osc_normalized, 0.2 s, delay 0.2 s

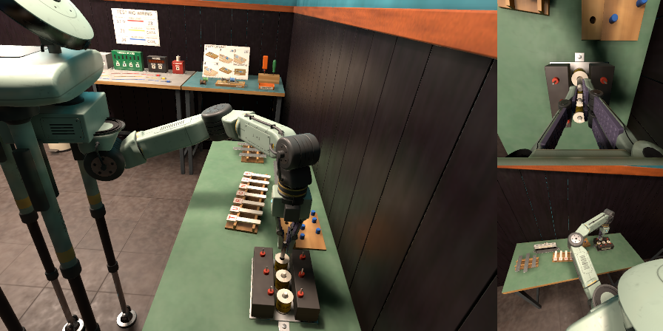R 707 -332 107, 1 -1 -100, 98 -20 2, 8. Base. Camera 511 -833 607, 16 86 -49, 99 -15 6

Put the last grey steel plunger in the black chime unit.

[0.001, 0.001, -0.084, 0.000, 0.000, 0.000, 0.90, 0.000, 0.000, 0.000]
